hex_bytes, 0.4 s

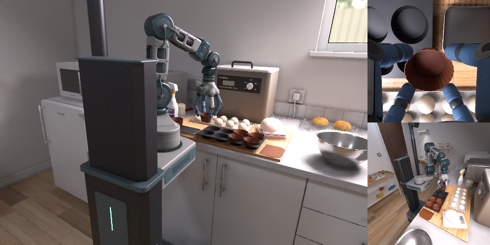R 123 310 1121, -1 100 0, -23 0 97, 65, tips 0 -41 158, 42 0 157, 0 43 157, -42 0 157. Base. Camera 1281, 1 31 95, 100 -2 0

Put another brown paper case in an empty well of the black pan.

4525B2891800800800AF7800800800800800800800800800800800800800800800
